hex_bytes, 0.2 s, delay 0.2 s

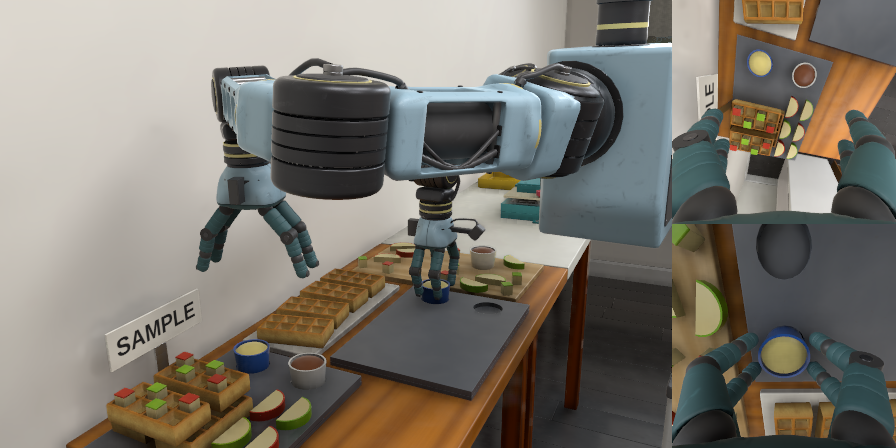R 170 437 1082, 0 100 0, -51 0 -86, 52, tips 19 -34 131, 19 34 131, -19 34 131, -19 -34 131. L -117 270 773, 1 100 0, 96 0 -29, 112, tips 19 71 128, 19 -71 128, -19 -71 128, -19 71 128. Base. Camera 1331, -1 28 96, 100 4 0

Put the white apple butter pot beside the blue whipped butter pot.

8077BB66D80080080087C800800800800800800800800800800800800800800800800800800000800800800800800800800800800800800800800800800
